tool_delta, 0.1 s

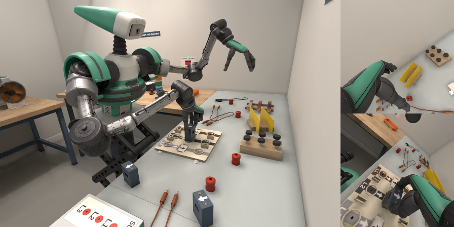R 66 347 721, -2 100 0, 49 1 87, 46, tips 15 16 124, 23 76 126, 6 77 125, -10 43 56, -22 42 51. L 316 129 882, 0 100 0, -87 0 49, 96, tips 15 12 123, 21 -106 124, 4 -106 125, -13 -107 122, -28 -104 102. Base. Camera 1216, -2 36 93, 100 6 0

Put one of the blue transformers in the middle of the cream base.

R500500502500500500485t501519496i499490498m500490497r500500500l500500500 L500500500 B500500500
